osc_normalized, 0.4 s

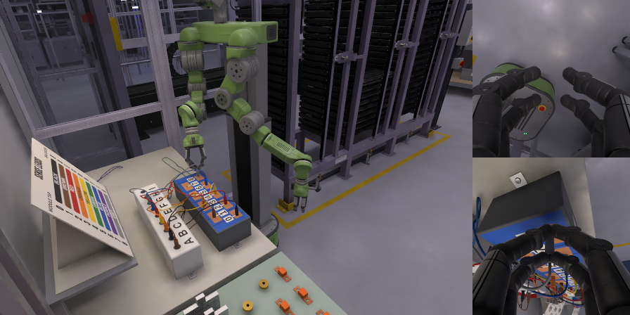R 378 190 947, 23 39 -89, -87 50 0, 0, tips 19 -5 147, 18 5 147, -18 6 146, -18 -11 146. L 2 489 670, 0 1 -100, 89 47 0, 24, tips 18 20 146, 18 -20 147, -18 -20 147, -18 20 147. Base. Camera 934 1129 1586, -56 -67 -49, -74 67 -6

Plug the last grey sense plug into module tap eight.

[0.000, -0.003, -0.019, 0.000, 0.000, 0.000, 1.00, 0.000, 0.000, 0.000, 0.000, 0.000, 0.000, 0.000, 0.000, 0.000, 0.000, 0.000, 0.000, -0.001, -0.002, 0.002, 0.000, 0.000, 0.000, 0.63, 0.000, 0.000, 0.000, 0.000, 0.000, 0.000, 0.000, 0.000, 0.000, 0.000, 0.000, 0.000, 0.000, 0.000, 0.000]
